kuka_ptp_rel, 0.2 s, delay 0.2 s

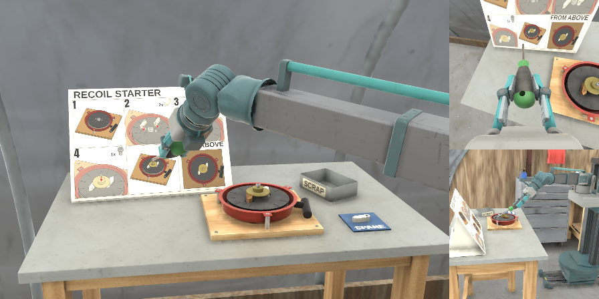R joints -46 96 194 192 -24 -53 -140, 791 669 1054, 70 27 -66, 28 -96 -9, 32. Torso joints 624. Camera -147 705 1341, 95 -14 -29, -15 -99 1

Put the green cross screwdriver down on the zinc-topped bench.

PTP_REL {A1 -0.49, A2 -3.40, A3 7.5, A4 7.5, A5 -8.62, A6 4.14, A7 7.52}
GRIP(23.0)
